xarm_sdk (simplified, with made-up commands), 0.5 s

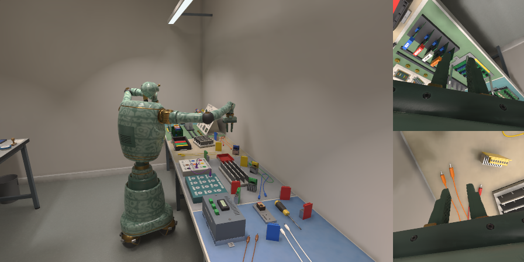R 467 -594 175, 0 -1 -100, -67 74 0, 27. L 403 131 241, 30 -5 -95, 17 99 0, 26. Base. Camera -1278 -1374 730, 81 52 -28, 54 -84 -1
right.set_servo_cartesian([467.0, -594.3, 175.1, -179.9, -0.5, -137.9])
right.set_gripper_position(209)
left.set_servo_cartesian([403.1, 130.7, 241.5, 179.7, 17.8, 170.3])
left.set_gripper_position(204)
base.move(0.0, 0.0, 0.0)

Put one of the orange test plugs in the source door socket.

right.set_servo_cartesian([501.4, -639.0, 69.7, -180.1, -0.5, -138.3])
left.set_servo_cartesian([405.7, 128.4, 241.3, 179.9, 18.1, 169.8])
